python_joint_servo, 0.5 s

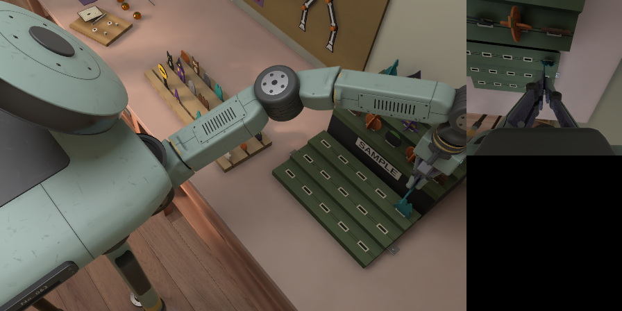R joints 9 112 87 56 72 105 109, 706 -392 1002, -1 1 -100, 6 -100 -1, 2. Torso joints 590. Base. Camera 73 -475 1800, 37 42 -83, 75 -66 1
arm.servo_j([0.153, 1.962, 1.517, 0.985, 1.256, 1.839, 1.895])
arm.gripper.move(0.002)
torso.move(0.590)
base.move(0.000, 0.000, 0.000)

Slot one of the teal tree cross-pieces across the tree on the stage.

arm.servo_j([0.181, 1.943, 1.541, 0.957, 1.277, 1.808, 2.014])
arm.gripper.move(0.001)
